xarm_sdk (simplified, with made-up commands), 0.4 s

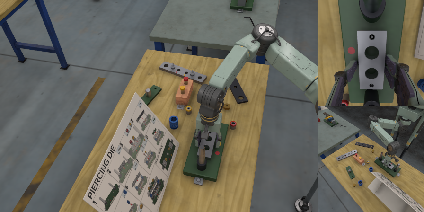R 642 134 48, 0 1 -100, 100 -1 0, 62. Base. Camera 520 863 1048, 26 -63 -73, -95 -30 -8
arm.set_servo_cartesian([641.6, 133.8, 47.5, 180.0, -0.4, 89.7])
arm.set_gripper_position(438)
base.move(0.0, 0.0, 0.0)

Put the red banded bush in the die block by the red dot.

arm.set_servo_cartesian([640.2, 130.4, 79.6, 180.0, -0.4, 95.2])
